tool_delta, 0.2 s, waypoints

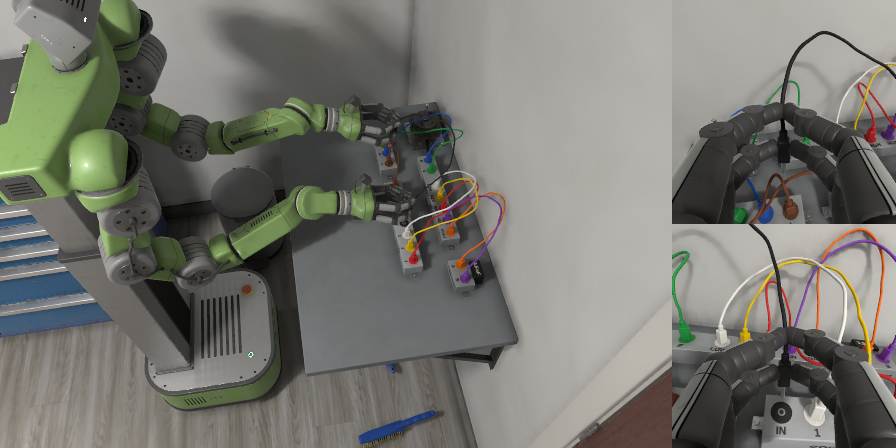R 115 1138 834, 97 21 11, 14 -16 -98, 0, tips 18 -3 146, 18 7 147, -18 11 145, -18 -11 144. L 88 1056 1021, 96 26 8, 4 13 -99, 0, tips 18 4 147, 18 -7 147, -18 -11 146, -18 11 145. Base. Camera 1246, -5 82 56, 100 6 0

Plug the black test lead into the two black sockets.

R497500501t500524485i500465477m500472484r500528483 L503499501502501499500t500474483i500535477m500531482r500469482 B500500500
